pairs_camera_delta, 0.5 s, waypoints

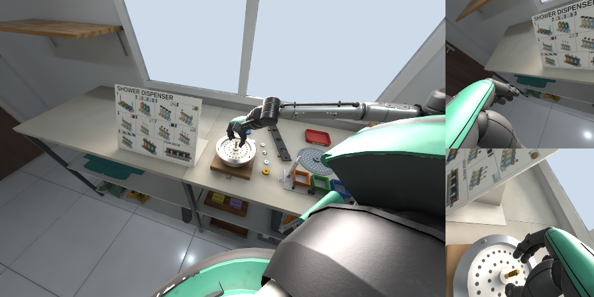R 56 -32 615, -4 67 74, -57 -62 54, 38, tips 15 20 124, 24 73 125, 7 74 125, -10 40 66, -22 39 59. L -363 17 202, -2 69 73, 53 62 -58, 96, tips 15 12 123, 21 -106 124, 4 -106 125, -13 -107 122, -28 -104 102. Base. Head -32 45. Camera 556, 2 -69 -72

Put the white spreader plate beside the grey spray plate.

R: position x=+1 y=+27 z=+28 rotation rx=+0.1 ry=-5.9 rz=-5.8 grip=+1 thumb thumb_x=-1 thumb_y=+0 thumb_z=+0 index index_x=+0 index_y=+0 index_z=+0 ring ring_x=+0 ring_y=+0 ring_z=+0 little little_x=+0 little_y=+0 little_z=+0 | L: position x=+1 y=+0 z=+0 | base forward=+0 left=+0 turn_left=+0.0
